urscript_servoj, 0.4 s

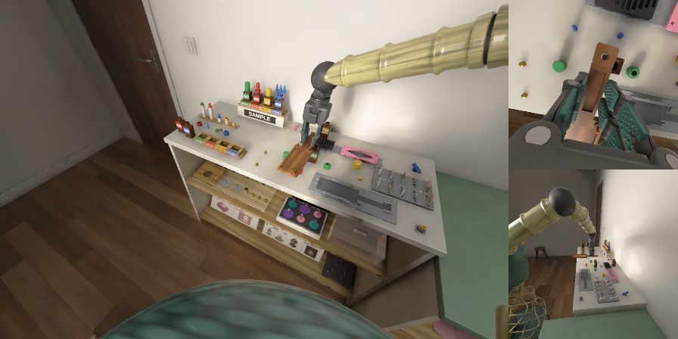R joints 127 25 46 97 -57 -63 74, 778 -98 139, 2 0 -100, -39 -92 -1, 27. Torso joints 591. Base. Head 10 45. Camera 131 13 592, 69 12 -71, 17 -99 0
servoj([2.2247, 0.4388, 0.7951, 1.6943, -0.9990, -1.1017, 1.2927])
rq_move(193)
set_torso([0.591])
set_base([0.000, 0.000, 0.0000])
set_head([0.1682, 0.7909])

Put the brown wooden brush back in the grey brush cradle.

servoj([2.3714, 0.5187, 0.6047, 1.9093, -0.9917, -0.9724, 1.8951])
rq_move(212)
set_base([0.000, 0.000, 0.0003])
